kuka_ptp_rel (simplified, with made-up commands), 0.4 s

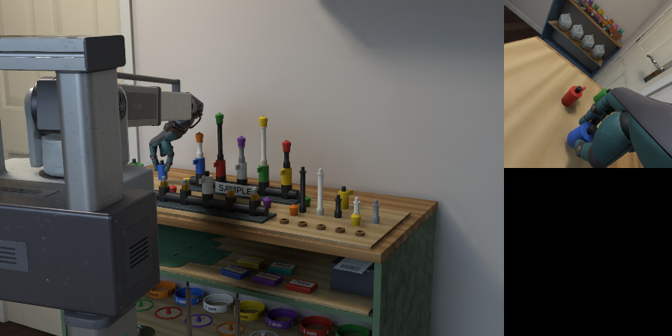R joints -8 82 273 36 -70 -77, 803 215 906, 0 0 -100, 25 97 0, 21, tips 15 27 122, 25 63 123, 6 65 123, -8 28 65, -17 31 57. Torso joints 711. Base. Camera -1056 -755 1384, 92 33 -23, 33 -94 -1

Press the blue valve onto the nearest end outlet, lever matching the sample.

PTP_REL {A1 -0.33, A2 0.54, A3 -48.9, A4 -3.96, A5 8.67, A6 15.37}
GRIP(6.6)
SET_thumb({thumb_x 0.3, thumb_y 2.4, thumb_z -1.1})
SET_index({index_x -0.3, index_y -1.3, index_z -0.5})
SET_middle({middle_x -0.4, middle_y -1.3, middle_z -0.9})
